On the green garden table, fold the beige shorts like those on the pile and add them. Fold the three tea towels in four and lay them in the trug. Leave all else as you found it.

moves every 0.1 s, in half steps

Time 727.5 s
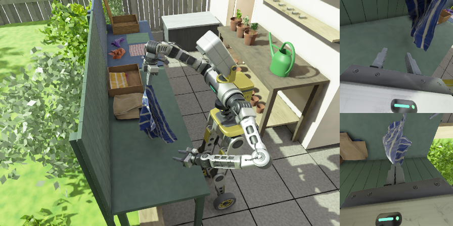C541 R462697533482598491539498408001e495678597 L498792481426540554558499581050e601740430

R500532500504488498500 L500512504503504505500
R502524499502490499500 L500508504
R500518500502494499500 L499506503
hold
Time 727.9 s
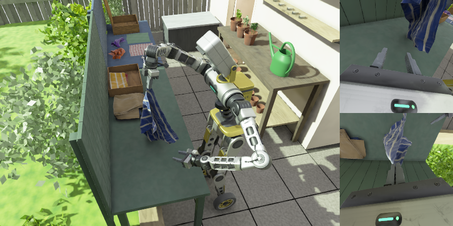C541 R462703533484598491545500411001e493680599 L498794482426538555560500580050e602743431

R500504500 L500502500501500502500
hold
L501500502500500500500
R500498500
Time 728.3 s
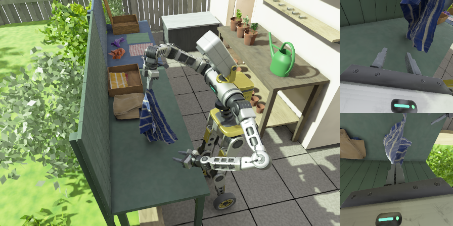C541 R462703533484598492545500411001e493680599 L498794482426537556560500580050e602744432

hold
hold
hold
hold
